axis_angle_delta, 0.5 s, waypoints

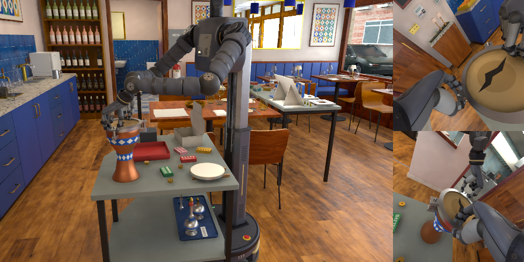R 536 -19 284, 10 13 -99, 58 80 17, 10, tips 15 34 124, 23 59 125, 6 59 125, -10 41 65, -21 39 59. L 647 133 282, 0 0 -100, -81 59 0, 18, tips 15 -30 123, 23 -63 125, 6 -64 124, -10 -40 64, -21 -39 58. Base. Camera 922 1419 666, -45 -84 -30, -88 47 0

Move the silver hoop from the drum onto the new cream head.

right position: -0.1 -0.2 1.1; rotation: -0.66 0.75 -0.09 0.4; gripper: 0.0; thumb: 0.1 1.8 -0.7; index: -0.2 -1.2 -0.4; middle: 0.0 -0.9 -0.5; ring: 0.0 0.0 -0.6; little: 0.1 0.0 -0.4
left position: 0.0 0.0 1.9; rotation: 0.03 0.57 -0.82 0.1; gripper: 0.3; thumb: 0.2 -2.1 -0.7; index: -0.1 1.2 -0.4; middle: 0.0 1.0 -0.4; ring: 0.0 0.0 -0.6; little: 0.0 -0.1 -0.5
base: 0.0 0.0 0.0
